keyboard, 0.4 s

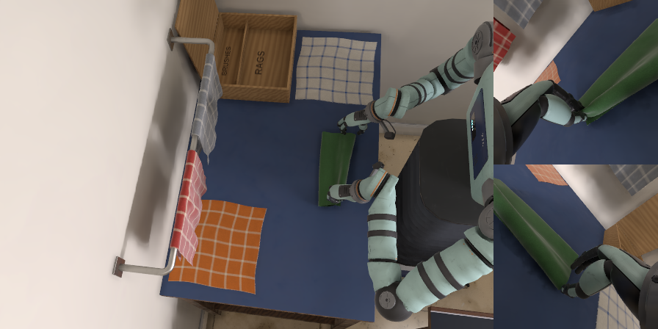R 213 1318 645, 1 100 0, -99 1 17, 32, tips 12 17 105, 17 62 106, 4 62 106. L 152 1316 426, 1 100 0, 99 0 -13, 0, tips 13 -30 105, 19 -41 105, 4 -40 105. Base. Camera 1364, -8 92 38, 100 9 0

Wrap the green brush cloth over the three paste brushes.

R> d2 f14 s1 e1
